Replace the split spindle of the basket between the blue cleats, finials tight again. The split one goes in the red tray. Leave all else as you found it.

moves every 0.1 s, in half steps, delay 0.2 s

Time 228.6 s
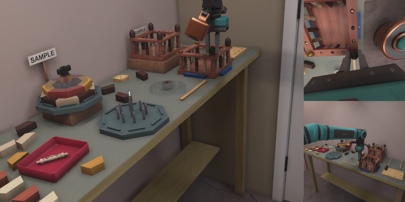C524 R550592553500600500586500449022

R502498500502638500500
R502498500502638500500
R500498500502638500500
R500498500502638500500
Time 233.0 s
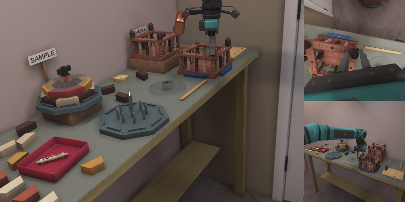C524 R550592553500600500491500400030

R500498498500362500500
R500498498498362500500
R502498498498362500500
R502498500498370500500
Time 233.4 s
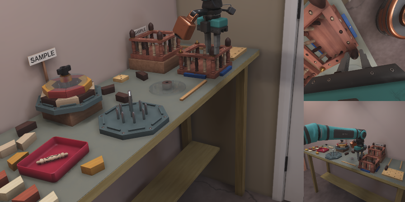C524 R550592553500600501568501427030

R502498500500410500500
R502498498500454500500
hold
R500498498
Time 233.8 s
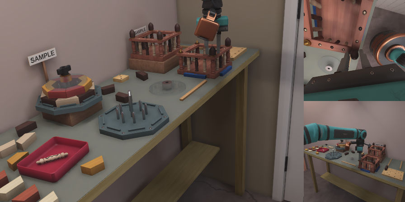C524 R550592553500600500599500487030

hold
hold
hold
R502496498500546500470
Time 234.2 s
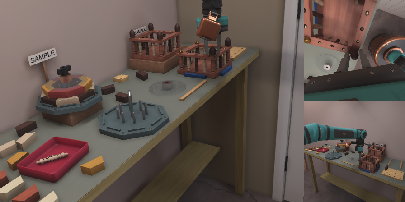C524 R550592553500600500600500490030

R502496498500594500500
R502498498500630500500
R502496498500638500500
R502496500500638500500
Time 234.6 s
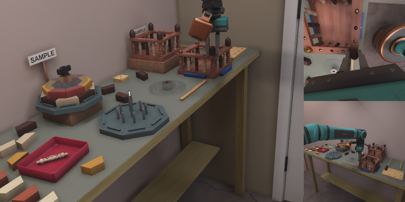C524 R550592553500600500591500458022

R502496500500638500500
R502496500502638500500
R500498498502638500500
R500498498502638500500
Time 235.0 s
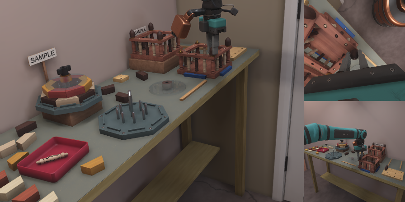C524 R550592553500600499530499405022

R500498500502638500500
R500496500502638500500
R502498500502640500500
R502498500502640500500
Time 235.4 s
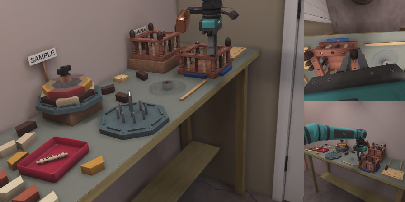C524 R550592553500600500450500413022

R502498500500640500500
R502498498500640500500
R502498498500640500500
R502498498500638498500
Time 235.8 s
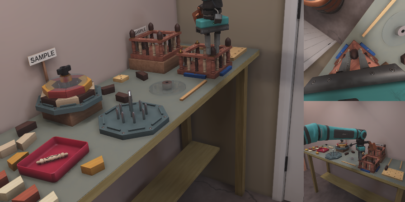C524 R550592553499600500402499480023

R502498498500640498500
R502498498498640500500
R500498498500632500500
R500498498500592500500
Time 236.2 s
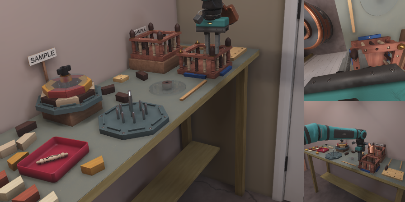C524 R550592553500600500419500559023

R500498498500548500500
hold
R502498500
hold
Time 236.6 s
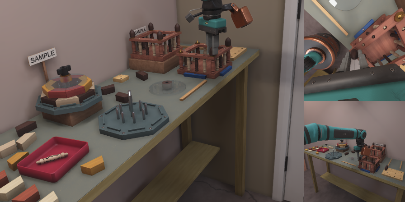C524 R550592553500600500458500591023

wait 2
R502500500500548500500
R502502500500594500500
R502502500500630500500
R500502500500630500500
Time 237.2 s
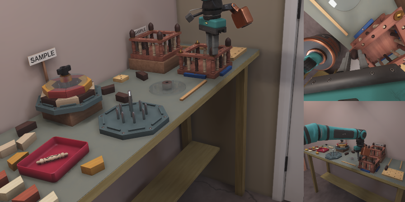C524 R550592553500600500463500593023

R500502500500592500500
R500500500500550500500
R502500500
hold
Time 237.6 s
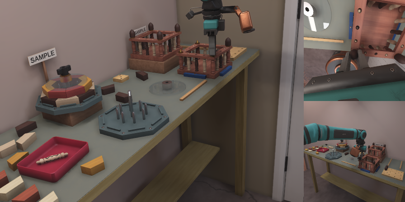C524 R550592553500600500534500594023

hold
R502500500500500500515
hold
hold
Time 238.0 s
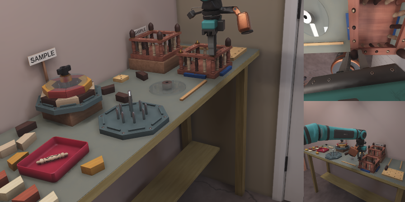C524 R550592553500600500540500592023

hold
R502494496
R502482498
R502468500
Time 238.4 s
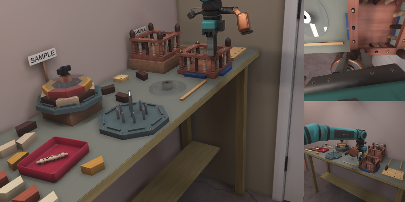C524 R550593554500600500540500592038

R503448506500498500500
R506438515500492500500
R515450540500470498500
R522470565499442496500
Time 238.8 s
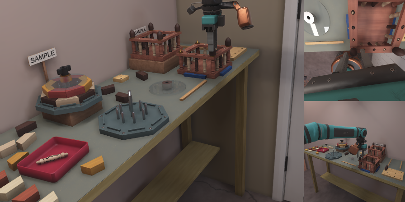C524 R550587554500600500539500592038

R529490586499412492500
R531500593499392490500
R533502593503382490500
R531502593505378491500
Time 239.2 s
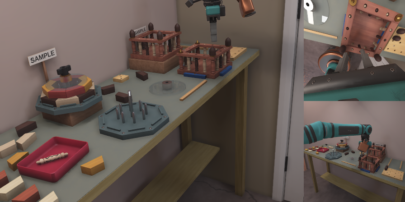C524 R553582566503600500503500600038

R531500593507378491500
R528502594509376491500
R526500594511376493500
R526502594511378495500
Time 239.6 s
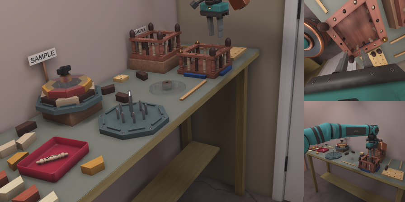C524 R558583582507600506435500576038

R525502592512380498500
R523504590512382498500
R520516583514382500500
R517532577512384503500
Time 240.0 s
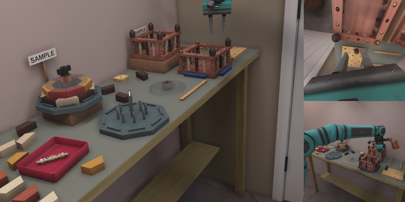C524 R563583599502599515401500513038

R513554560511388505500
R509572541509396505500
R503576521507422505500
R501562506503452504500
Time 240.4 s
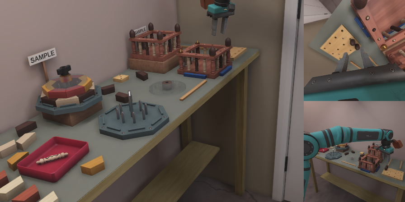C524 R565590611489598518416500446038

R498538498502480502500
R499516496
hold
hold
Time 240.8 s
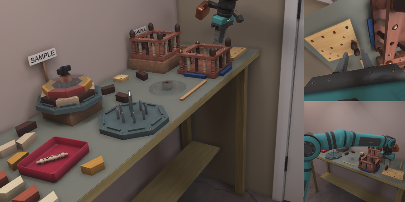C524 R565601613482597515435500424038

R502508498
R502520496
R500536496
R500542496
